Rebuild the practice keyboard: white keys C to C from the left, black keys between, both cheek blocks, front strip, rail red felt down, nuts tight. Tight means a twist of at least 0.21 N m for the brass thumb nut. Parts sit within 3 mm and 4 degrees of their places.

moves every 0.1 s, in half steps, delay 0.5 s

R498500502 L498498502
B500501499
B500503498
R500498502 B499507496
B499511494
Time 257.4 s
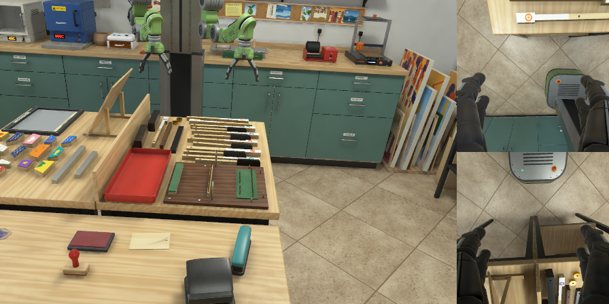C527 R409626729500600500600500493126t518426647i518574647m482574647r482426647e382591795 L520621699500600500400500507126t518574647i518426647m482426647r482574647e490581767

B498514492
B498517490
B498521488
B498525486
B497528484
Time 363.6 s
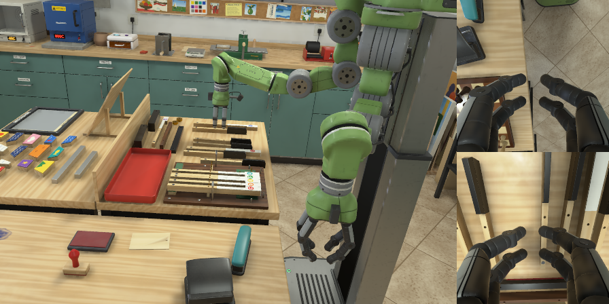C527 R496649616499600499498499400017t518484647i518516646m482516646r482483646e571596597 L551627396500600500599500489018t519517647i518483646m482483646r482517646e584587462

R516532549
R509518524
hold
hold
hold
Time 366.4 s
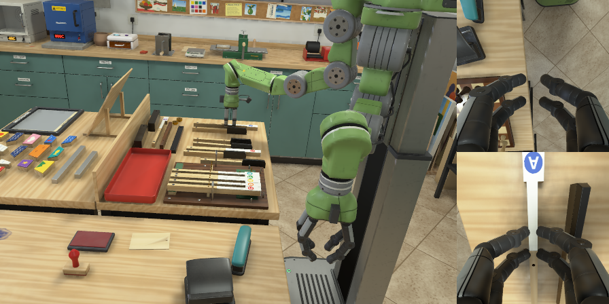C527 R507663650500600500499500400007t519489646i518512646m482512646r482489646e573600608 L551626396500600500599500489018t519517647i518483646m482483646r482517646e584587462

R488468359
R490488359
R489496359
R493500357
R496500358
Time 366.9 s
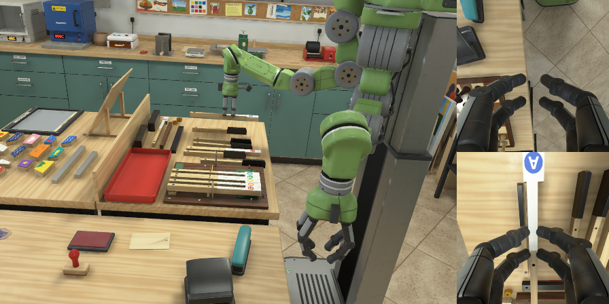C527 R505642627499600501499501400007t519489646i518512646m482512646r482489646e576595600 L551626396500600500599500489018t519517647i518483646m482483646r482517646e584587462

R498500358
R498500358
R498508360
R500520363
R501540373
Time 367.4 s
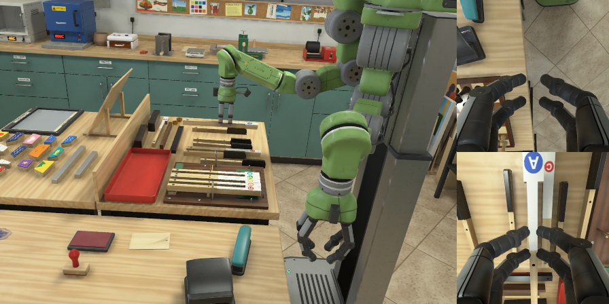C527 R501638589500600501498501400007t519489646i518512646m482512646r482489646e576595590 L551627396500600500599500489018t519517647i518483646m482483646r482517646e583587462

R502556386
R503552418
R502536450
R502518478
hold
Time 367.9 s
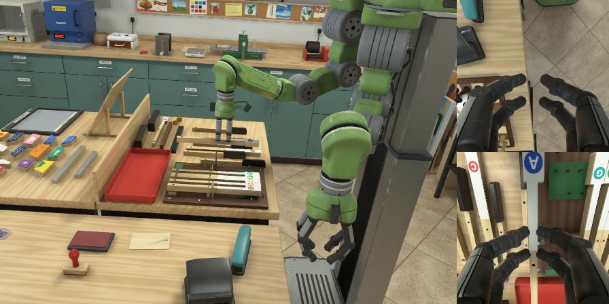C527 R500640552500600501499501400007t519490646i518512646m482512646r482489646e569597579 L551627396500600500599500489018t519517647i518483646m482483646r482517646e584587462

hold
hold
hold
R501500502499500503500
R501500504
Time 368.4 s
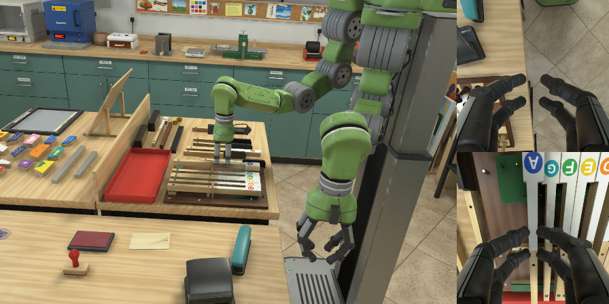C527 R500651533500600501498501400007t519490646i518512646m482512646r482489646e565602571 L551627396500600500599500489018t519517647i518483646m482483646r482517646e584587462

R503504503
R503506503
R503508501
R501508502
R501508502
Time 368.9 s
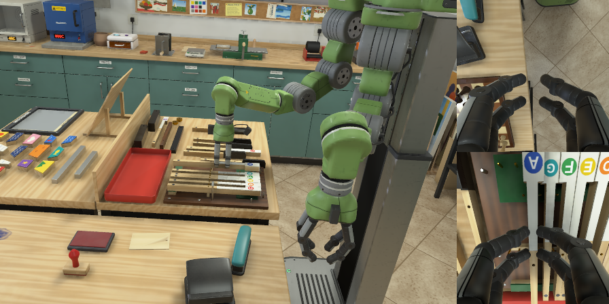C527 R499651532499600500499500400007t519490646i518512646m482512646r482489646e566602571 L551627396500600500599500489018t519517647i518483646m482483646r482517646e584587462

R501506502
R503506501
R503506501
hold
R501500502
